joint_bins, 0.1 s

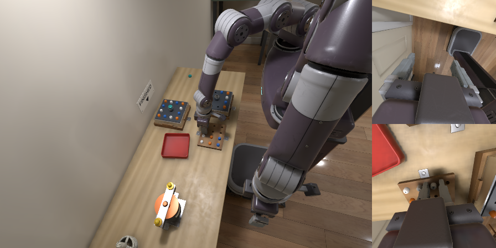R joints -44 69 5 87 0 19 45, 370 115 26, 0 0 -100, -1 -100 0, 27. L joints 75 6 28 119 0 26 -74, 137 471 244, 0 1 -100, 0 -100 -1, 94. Torso joints 803. Base. Camera 226 624 800, 26 -54 -80, -95 -27 -12

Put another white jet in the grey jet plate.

128 128 128 128 128 128 128 0 128 128 128 128 128 128 128 255 128 128 128 128
